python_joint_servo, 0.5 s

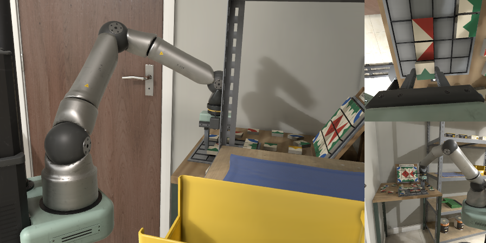R joints -45 43 -69 106 45 64 100, 529 -31 42, 0 0 -100, 64 -77 0, 47. Torso joints 405. Base. Camera -231 -885 443, 56 78 -27, 82 -58 3
arm.servo_j([-0.790, 0.753, -1.203, 1.845, 0.789, 1.118, 1.745])
arm.gripper.move(0.047)
torso.move(0.405)
base.move(0.000, 0.000, 0.000)

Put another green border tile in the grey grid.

arm.servo_j([-0.783, 0.757, -1.201, 1.856, 0.795, 1.109, 1.748])
arm.gripper.move(0.037)
